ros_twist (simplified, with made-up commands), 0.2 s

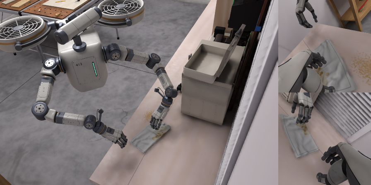R 452 71 100, 8 12 -99, 47 87 14, 36, tips 15 21 125, 21 72 125, 4 72 125, -13 73 122, -28 75 109. L 362 335 51, 3 -5 -100, -45 89 -6, 65, tips 15 -6 125, 21 -87 126, 4 -87 125, -13 -88 122, -27 -88 110. Camera 1235 44 1207, -71 16 -69, 30 95 -9

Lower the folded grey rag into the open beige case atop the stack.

right_twist: {linear: {x: 0.002, y: -0.005, z: 0.003}, angular: {x: 0.00, y: 0.00, z: 0.00}}
right_gripper: {position: 0.035}
right_thumb: {thumb_x: 0.000, thumb_y: 0.000, thumb_z: 0.000}
right_index: {index_x: 0.000, index_y: 0.000, index_z: 0.000}
right_middle: {middle_x: 0.000, middle_y: 0.000, middle_z: 0.000}
right_ring: {ring_x: 0.000, ring_y: 0.000, ring_z: 0.000}
right_little: {little_x: 0.000, little_y: 0.000, little_z: 0.000}
left_twist: {linear: {x: 0.001, y: -0.002, z: -0.001}, angular: {x: -0.01, y: 0.01, z: -0.06}}
left_gripper: {position: 0.066}
left_thumb: {thumb_x: 0.000, thumb_y: 0.000, thumb_z: 0.000}
left_index: {index_x: 0.000, index_y: 0.000, index_z: 0.000}
left_middle: {middle_x: 0.000, middle_y: 0.000, middle_z: 0.000}
left_ring: {ring_x: 0.000, ring_y: 0.000, ring_z: 0.000}
left_little: {little_x: 0.000, little_y: 0.000, little_z: 0.000}
